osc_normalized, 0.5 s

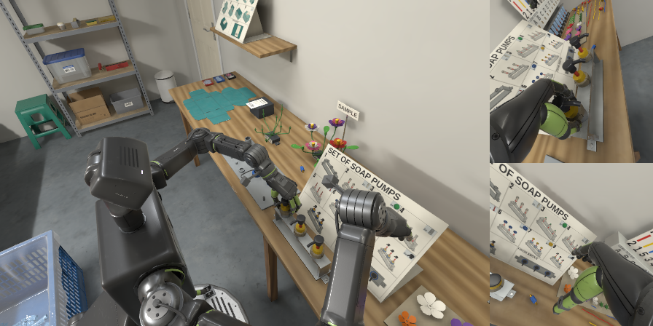R 530 -310 270, 0 0 -100, 100 0 0, 96, tips 15 -12 123, 21 106 124, 4 106 125, -13 107 122, -28 104 102. L 478 -7 103, 4 -8 -100, -49 87 -8, 33, tips 15 -23 124, 24 -72 125, 6 -71 125, -9 -40 59, -21 -40 53. Base. Camera 134 -522 849, 29 71 -65, 89 -45 -9

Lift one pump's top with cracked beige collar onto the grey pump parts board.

[0.002, -0.004, -0.002, 0.000, 0.000, 0.000, -1.00, 0.000, 0.000, 0.000, 0.000, 0.000, 0.000, 0.000, 0.000, 0.000, 0.000, 0.000, 0.000, 0.000, 0.000, 0.000, 0.003, 0.018, 0.298, 0.100, 0.051, 0.001, 0.61, -0.009, 0.072, 0.038, 0.003, -0.034, 0.010, -0.002, -0.036, 0.014, -0.004, -0.014, -0.014, -0.003, -0.011, -0.012, 0.000, 0.000, 0.000]
